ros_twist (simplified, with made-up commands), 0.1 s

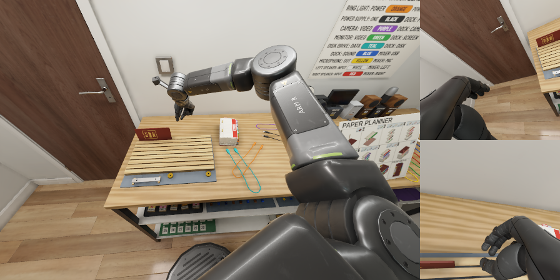R 641 -193 165, 10 30 -95, 65 -74 -17, 10, tips 15 34 125, 24 59 126, 6 59 126, -10 40 66, -21 39 60. L 273 342 477, 0 0 -100, -100 0 0, 96, tips 15 12 123, 21 -106 124, 4 -106 125, -13 -107 122, -28 -104 102. Base. Head -30 44. Camera 77 -39 582, 61 -36 -71, -50 -87 2

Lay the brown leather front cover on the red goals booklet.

right_twist: {linear: {x: 0.097, y: 0.239, z: -0.001}, angular: {x: -0.78, y: -0.23, z: 0.71}}
right_gripper: {position: 0.010}
right_thumb: {thumb_x: 0.000, thumb_y: 0.000, thumb_z: 0.000}
right_index: {index_x: 0.000, index_y: 0.000, index_z: 0.000}
right_middle: {middle_x: 0.000, middle_y: 0.000, middle_z: 0.000}
right_ring: {ring_x: 0.000, ring_y: 0.000, ring_z: 0.000}
right_little: {little_x: 0.000, little_y: 0.000, little_z: 0.000}
left_twist: {linear: {x: 0.000, y: 0.000, z: 0.000}, angular: {x: 0.00, y: 0.00, z: 0.00}}
left_gripper: {position: 0.096}
left_thumb: {thumb_x: 0.000, thumb_y: 0.000, thumb_z: 0.000}
left_index: {index_x: 0.000, index_y: 0.000, index_z: 0.000}
left_middle: {middle_x: 0.000, middle_y: 0.000, middle_z: 0.000}
left_ring: {ring_x: 0.000, ring_y: 0.000, ring_z: 0.000}
left_little: {little_x: 0.000, little_y: 0.000, little_z: 0.000}
cmd_vel: {linear: {x: 0.000, y: 0.000}, angular: {z: 0.00}}
head: {pan: 0.00, tilt: 0.00}
